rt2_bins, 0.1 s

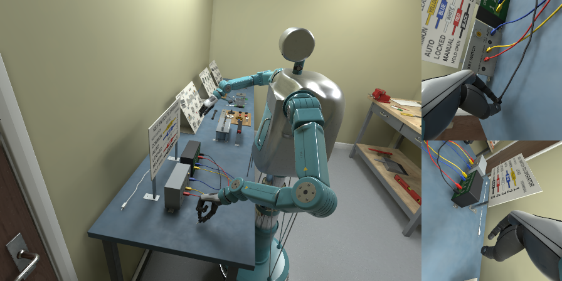R 452 -343 213, 40 -17 -90, 52 85 7, 10, tips 16 29 124, 15 65 125, 6 43 74. L 345 342 41, 27 33 -90, -85 52 -7, 1, tips 15 -34 124, 16 -56 125, 6 -44 65. Base. Camera 287 1014 770, 7 -88 -48, -99 -12 8

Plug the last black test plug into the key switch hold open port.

0 128 128 128 128 128 128 228 128 128 128 128 128 128 128 128 128 129 125 136 128 128 114 255 128 128 128 128 128 128 128 128 128 128 128 128
